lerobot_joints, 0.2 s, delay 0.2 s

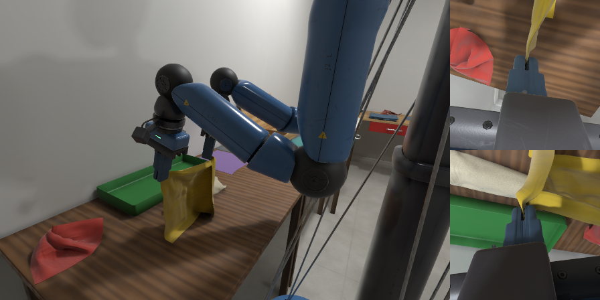R joints -46 10 107 -10 -108 -161, 407 74 209, 23 0 -97, -39 92 -9, 2. L joints 10 -8 129 2 -108 -99, 403 266 211, 23 0 -97, -97 -1 -23, 2. Torso joints 777. Base. Camera -2 626 456, 50 -80 -32, -84 -54 4
{"right_j1.pos": -46.3, "right_j2.pos": 10.4, "right_j3.pos": 107.5, "right_j4.pos": -9.8, "right_j5.pos": -108.4, "right_j6.pos": -160.9, "right_grip.pos": 3, "left_j1.pos": 10.3, "left_j2.pos": -8.3, "left_j3.pos": 129.2, "left_j4.pos": 2.4, "left_j5.pos": -107.8, "left_j6.pos": -99.0, "left_grip.pos": 3, "t1.pos": 776.8, "forward.pos": 0.0, "left.pos": 0.0, "turn_left.pos": 0.0}

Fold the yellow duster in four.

{"right_j1.pos": -48.9, "right_j2.pos": 9.1, "right_j3.pos": 107.0, "right_j4.pos": -7.7, "right_j5.pos": -109.3, "right_j6.pos": -157.3, "right_grip.pos": 2, "left_j1.pos": 12.7, "left_j2.pos": -11.4, "left_j3.pos": 129.7, "left_j4.pos": 2.1, "left_j5.pos": -108.4, "left_j6.pos": -101.6, "left_grip.pos": 3, "t1.pos": 776.8, "forward.pos": -0.1, "left.pos": 0.0, "turn_left.pos": 0.0}
